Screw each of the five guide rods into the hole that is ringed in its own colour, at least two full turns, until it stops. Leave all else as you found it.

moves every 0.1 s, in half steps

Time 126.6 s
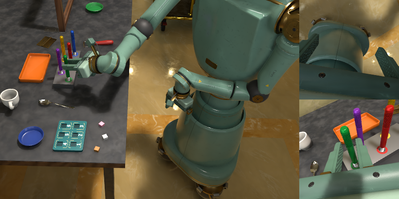C545 R433697493413535536538499592026e507684541 L549760488499600500436500577110e620704474

R502500501494500487500
R502498501488500471500e494494494
R503494499482500455500
R502494501478500445500
R503496499477500440500
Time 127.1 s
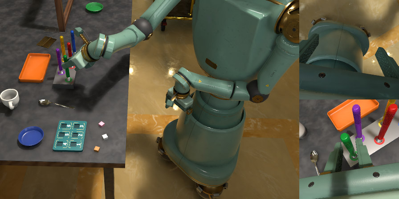C545 R434697493432568528538499593026e507683538 L549759488499600500436500577110e620704474

R503494499477500440500e491466456
R503494499477502440500
R502494501477502440500
R503494499477500440500
R504492498478500443500
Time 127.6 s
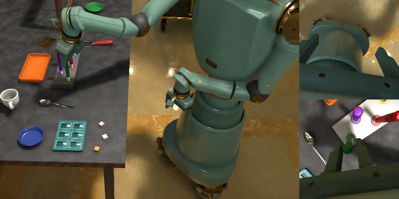C545 R434695493480598509538499592026e502670526 L549760488499600500436500577110e620704474

R504492498480500454500
R503494499487500468500
R502496501494500484500
hold
hold
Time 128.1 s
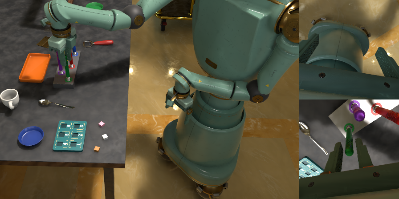C545 R435694493500600500538500593026e497659523 L549760488499600500436500577110e620704474

R499500502500456500500
R499500502500410500500e486504522
R499500502500392500500
R500500500500392500500
R501498498500392500500
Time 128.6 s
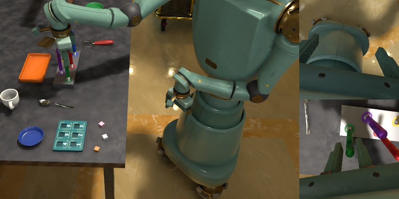C545 R434695493500600501457500590026e494660527 L549759488499600500436500577110e620704474

R502498501499392502500
R502498501500390500500
R499498502500392500500
R500498500500390500500
R502498501500392500500
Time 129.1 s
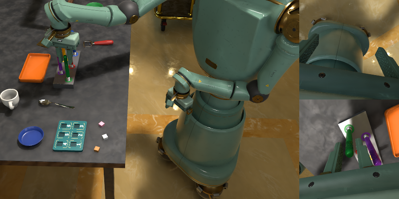C545 R434695493500600501400500510026e492660531 L549759488499600500436500577110e620704474

R502500501500392500500
R499500502500390500500
R500498500500390500500
R500498500500398500474
R502498501500436500500
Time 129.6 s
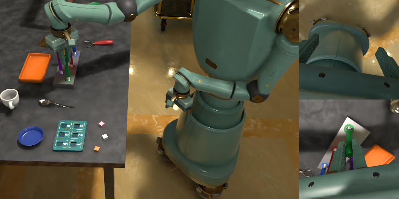C545 R434695493500600500435500424013e490659535 L549759488499600500436500577110e620704474

hold
hold
R500500500500508500500
R500500500500546500500
R500500500500586500500
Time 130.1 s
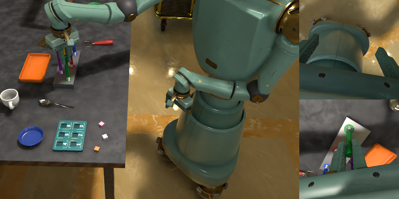C545 R434695493500600501421500438013e490659535 L549759488499600500436500577110e620704474

R500500500500604500500
R502500501500606500500
R502500501500608500500
R502500501500608500500
R502500501500608500500e505502492
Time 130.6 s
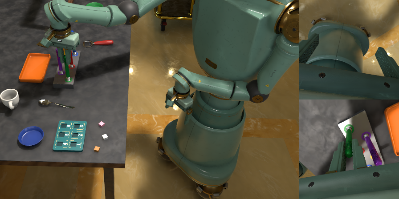C545 R434695493500600501406500533013e492660531 L549760488499600500436500577110e620704474

R502500501500608500500
R502500501500608500500
R503500499500610500500
R503500499500610500500
R503500499500608500500
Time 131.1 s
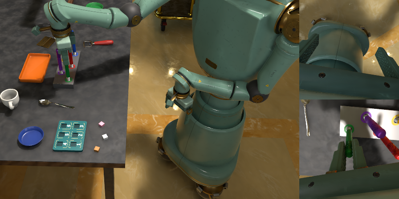C545 R434695493500600501479499598013e494660527 L549759489499600500436500577110e620704474

R503500499500606500500
R503500499500606500500
R503500499500608500500e510500485
R503500499498608499500
R504500498500608500500
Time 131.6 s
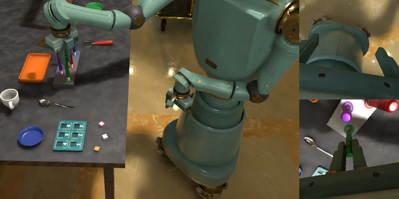C545 R434695493500600500571500570013e497659522 L549760488499600500436500577110e620705474

R502500497500600500511
R502500497498564499500
hold
hold
hold
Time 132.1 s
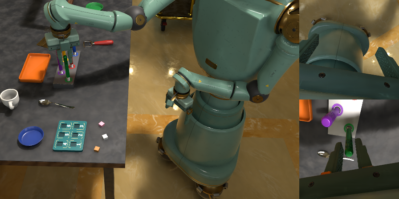C545 R434695493501600500592500538024e499658520 L549759488499600500436500577110e620705474

R502498501502450501500e494504513
R502498501502402501500
R501498503500382500500
R499500502498380499500
R500500500498382499500
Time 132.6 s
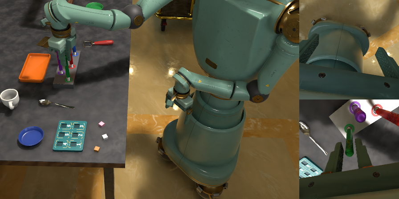C545 R434695493500600500526500597024e496660524 L549759488499600500436500577110e620704474

R502500501500382500500e485504524
R502498501500380500500
R500498500500380500500
R500500500500382500500
R500500500500382500500
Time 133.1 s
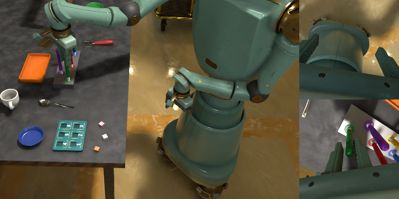C545 R434695493500600501425500566024e493660529 L549760488499600500436500577110e620704474

R502498501500382500500
R502498501500382500500
R502498501500380500500
R499498502500380500500
R500498500500380500500
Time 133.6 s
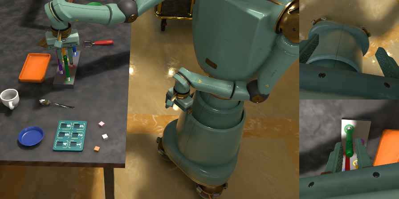C545 R434695493500600500408500461024e491660534 L549759488499600500436500577110e620704474

R500500500500382500500
R500498500500382500500
R502498501500382500500
R502498501500380500500
R500500500500380500500
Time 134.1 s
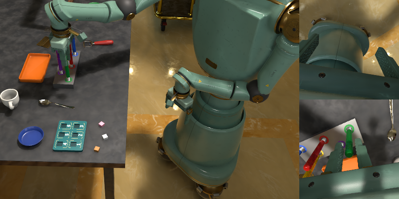C545 R434695493500600501494501400024e489658537 L549759488499600500436500577110e620704474

R500500500500380500500
R500500500500390500476
R502498501500432500500
R502498501500476500500
hold
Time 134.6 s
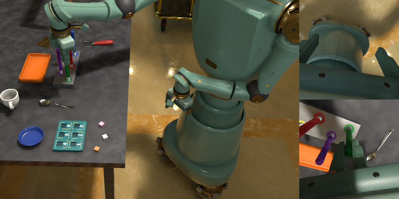C545 R434695493500600501555500417013e488658538 L549760488499600500436500577110e620704474

R502498501500508500500
R502498501500550500500
R503498499500594500500
R501498498500616500500
R501498498500620500500
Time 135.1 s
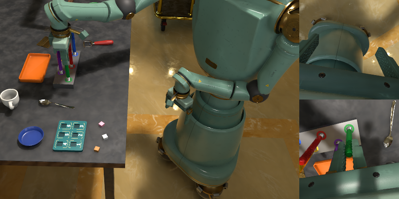C545 R434695493500600501489501401013e488658537 L549759489499600500436500577110e620704474

R503498499500618500500
R502498501500620500500
R502498501500620500500
R503498499500618500500
R501498498500618500500
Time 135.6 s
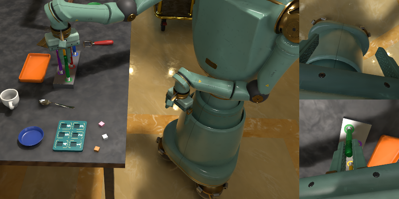C545 R434695493500600501406500466013e490659535 L549759488499600500436500577110e620704474

R501498498500618500500
R501498498500618500500
R502498501500620500500
R502498501500620500500
R501498498500618500500
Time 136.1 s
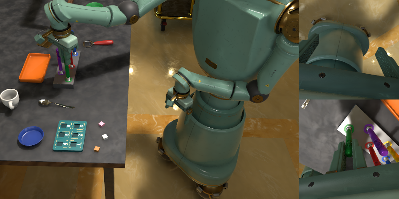C545 R434695493500600500428500569013e492660531 L549759488499600500436500577110e620704474

R501498498500620500500
R501498498500620500500
R501498498500618500500
R500498500500618500500
R500498500500620500500
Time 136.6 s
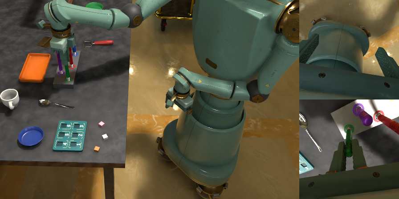C545 R434695493500600501530499595013e495660526 L549759488499600500436500577110e620704474

R501498498500620500500
R501498498500620500500
R503498499500612500511
R503498499498570499500
hold
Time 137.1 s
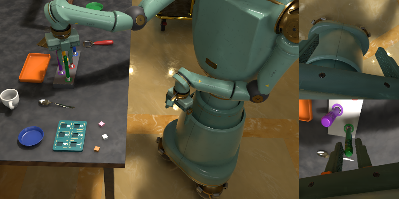C545 R434695493500600500592500538024e499659520 L549760488499600500436500577110e620704474

R499498502500502500500
hold
hold
hold
R502498501500450500500e493508515
R500498500500402500500
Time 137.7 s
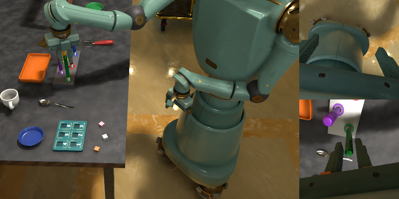C545 R434695493500600500586500551024e498659521 L549760488499600500436500577110e620704474

R500500500500382500500
R502500501500380500500
R502500501500380500500
R500500500498382499500e484502525
R500500500498380499500
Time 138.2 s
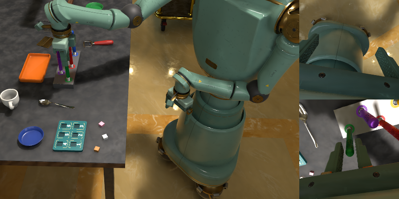C545 R434695493500600500493500600024e495660527 L549760488499600500436500577110e620704474

R502500501500382500500
R502498501500380500500
R502498501500380500500
R500498500500382500500
R500500500500382500500
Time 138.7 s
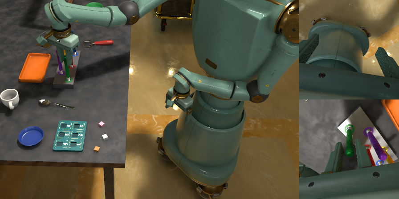C545 R434695493500600500407500538024e492660532 L549759488499600500436500577110e620704474

R500498500500380500500
R502498501500382500500
R502498501500382500500
R500500500500380500500
R500498500500380500500
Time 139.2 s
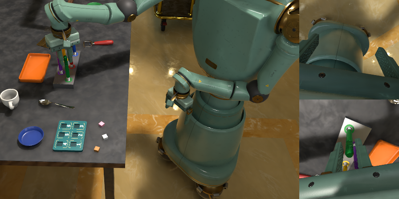C545 R434695493500600501425500434024e490659535 L549759488499600500436500577110e620704474

R500498500500380500500
R500498500498382499500
R502500501500382500500
R502500501500382500500
R502500501500388500476
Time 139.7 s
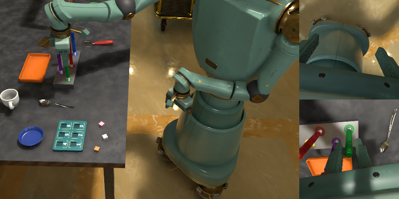C545 R434695493500600501527501404024e488658537 L549760488499600500436500577110e620704474

R500498500500430500500
R500498500500474500500
hold
R500498500500508500500
R500498500500548500500
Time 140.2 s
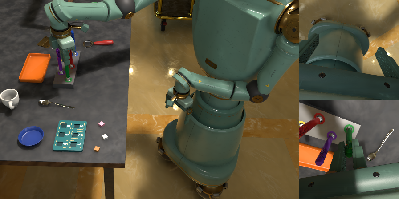C545 R434695493500600501554500416013e488658538 L549759488499600500436500577110e620704474

R500498500500590500500
R501498498500610500500
R501498498499616502500
R500498500499616502500
R500498500500616500500
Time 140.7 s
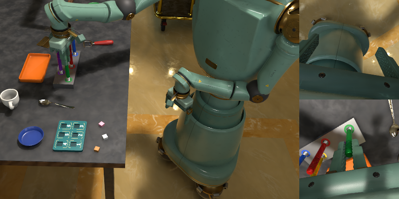C545 R434695493500600500462501408013e489659537 L549759488499600500436500577110e620704474

R500498500500616500500
R500498500500614500500
R500498500500614500500
R502498501500614500500
R502498501500614500500
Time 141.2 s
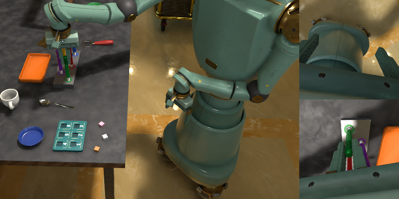C545 R434695493500600500401500489013e490660534 L549760488499600500436500577110e620704474

R502498501500614500500
R502498501500614500500
R500498500500614500500
R503498499500614500500
R502498501500614500500
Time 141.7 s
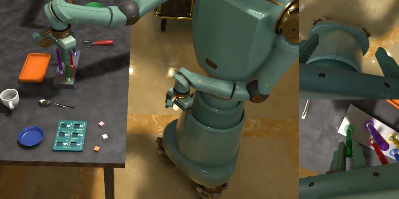C545 R434695493500600500443500582013e493661530 L549759488499600500436500577110e620704474

R503498499500614500500
R503498499500614500500
R503498499500614500500
R503498499500614500500
R503498499498614499500
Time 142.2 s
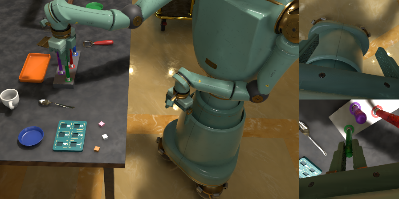C545 R434695493500600501545499590013e496660525 L549760488499600500436500577110e620704474

R503498499498608499500
R501498498500590500500
R501498498500564500500
R500498500500536500500e502498501
hold
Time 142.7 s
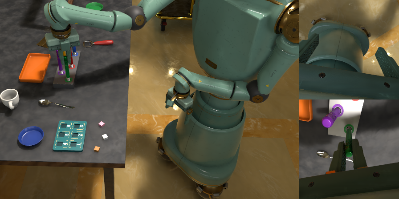C545 R434695493500600500592499539013e498659521 L549759488499600500436500577110e620704474

hold
hold
R502498501500502500525
hold
hold
R500498500500500500500
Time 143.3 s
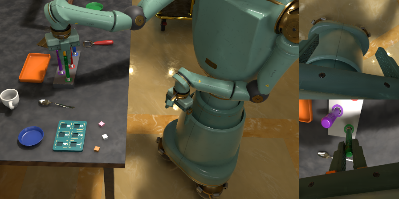C545 R434695493500600500592500538013e498659521 L549760488499600500436500577110e620704474

hold
hold
R502500501
hold
R503478499
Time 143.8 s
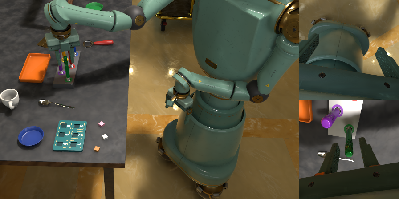C545 R434695493500600500592500538038e498659521 L549760488499600500436500577110e620704474

R500442500e504466472
R511432498496500507500e527482458
R534454496489500521500
R550474497482500531500
R556480498477500540500
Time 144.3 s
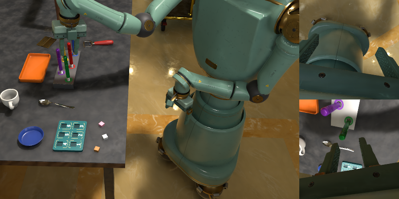C545 R440683492486599492591516538038e509663512 L549760488499600500436500577110e620704474

R559482498475500543500
R560484496475500543500
R555490495478500538500e565582547
R544498495484498528500e546564551
R528504497490498515500
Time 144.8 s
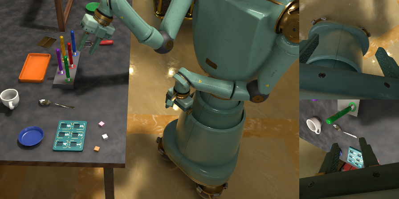C545 R454680491452584473578554530038e528685520 L549759489499600500436500577110e620704474

hold
hold
hold
hold
hold
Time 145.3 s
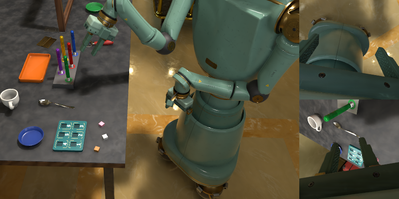C545 R455680491451582471577556530038e530687522 L549759488499600500436500577110e620704474

hold
hold
hold
hold
hold
